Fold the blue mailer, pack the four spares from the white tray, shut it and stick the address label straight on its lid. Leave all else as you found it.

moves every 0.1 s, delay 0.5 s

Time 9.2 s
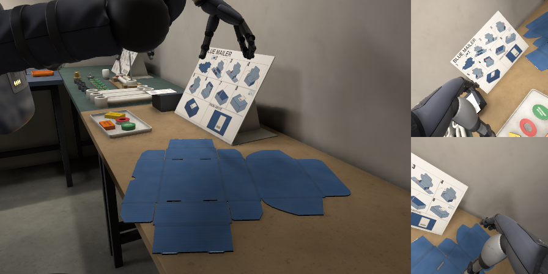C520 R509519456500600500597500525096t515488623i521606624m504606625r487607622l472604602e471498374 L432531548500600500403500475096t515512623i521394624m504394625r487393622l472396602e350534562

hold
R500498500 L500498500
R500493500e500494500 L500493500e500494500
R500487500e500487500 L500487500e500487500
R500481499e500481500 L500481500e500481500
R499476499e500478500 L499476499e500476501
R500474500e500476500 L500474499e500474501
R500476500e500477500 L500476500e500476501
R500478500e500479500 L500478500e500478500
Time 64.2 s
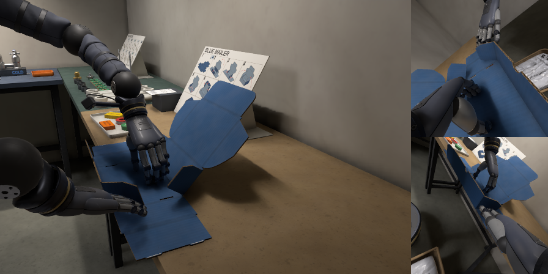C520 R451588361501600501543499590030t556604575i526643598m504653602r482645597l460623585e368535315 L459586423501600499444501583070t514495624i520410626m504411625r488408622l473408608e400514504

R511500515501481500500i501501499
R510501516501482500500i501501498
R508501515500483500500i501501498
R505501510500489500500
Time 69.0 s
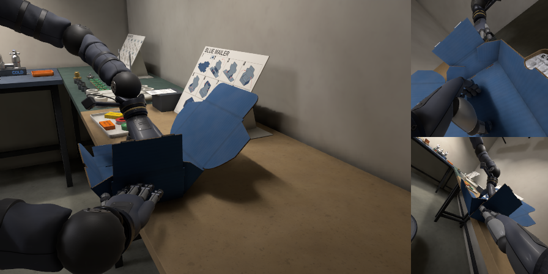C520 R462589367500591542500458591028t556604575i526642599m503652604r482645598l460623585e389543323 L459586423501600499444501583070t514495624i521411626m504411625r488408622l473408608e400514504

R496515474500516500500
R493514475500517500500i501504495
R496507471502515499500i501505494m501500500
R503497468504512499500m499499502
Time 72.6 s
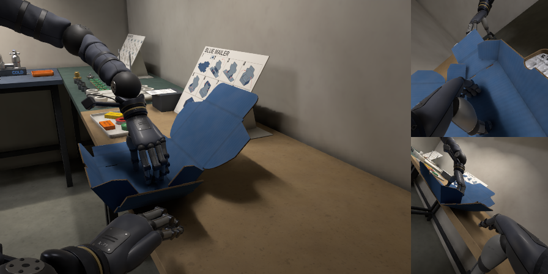C520 R474584347524584549537446575096t517470615i521599626m504607626r487607621l472601604e382544324 L459586423501600499444501583070t514495624i521410626m504411625r488408622l473408608e400514504

R519494514506505516500 L481478499505484505500m500496500
R520495514506505516500 L484487497503483504500i500499500r500497500
R520496513505505516500 L487494496502483502500
R519496514505505517500 L488499496501483502500
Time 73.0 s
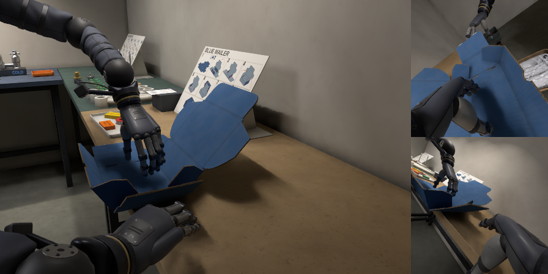C520 R481582352510584553552450569096t517470615i521599626m504607626r487607621l472601604e392542323 L453577424495600505433493574091t515505624i521400625m504400626r488399622l472402605e401507508

R519496514505505517500 L487501495500483502500
R518497514506505516500 L488501495500482502500
R517498514506505516500 L489501495501482501500
R517499514505505516500 L490502495501483501500e497519488
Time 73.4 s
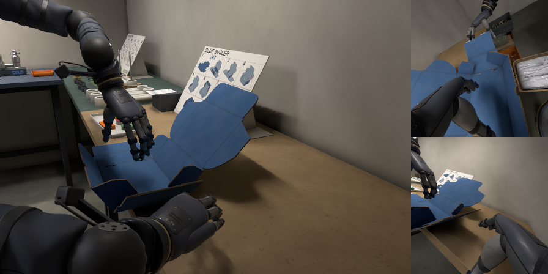C520 R489579358494580560568459561096t517470615i522600626m504607626r487607621l472601604e402541324 L445569424488599508418485555096t515512623i521394624m504394625r487393622l472396602e402505508

R517498514505505516500 L490501495501483502500e493526487
R516498514506505516500 L491501495501483502500e492528485
R515499514506505516500 L492502496501483501500e491526484
R514500515505505516500 L494507496500482501500e490526483
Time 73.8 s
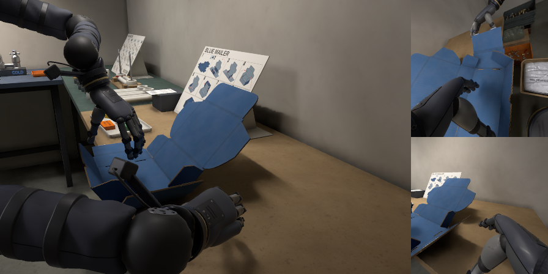C520 R496578364480571567580473553096t517470615i522600626m504607626r487607621l472601604e412539327 L440569422484599504407483531096t515512623i521394624m504394625r487393622l472396602e402509504

R513499515505505516500 L497513496500483502500e492521483
R513500515505505516500 L502524498501487501500e493516486
R512500514505504515500 L506531500501491500500
R507500509503503510500 L506528501500495500500e490516493
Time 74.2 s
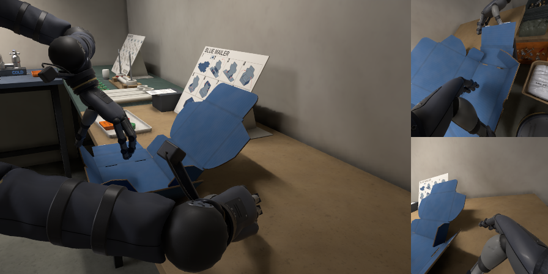C520 R502577371468559574589490545096t517470615i522600626m504607626r487607621l472602604e422537332 L436569419481598501402481507096t515512623i521394624m504394625r487393622l472396602e399520498

L503521500e488517495
L500517500e490513497
L499514500
L498514501
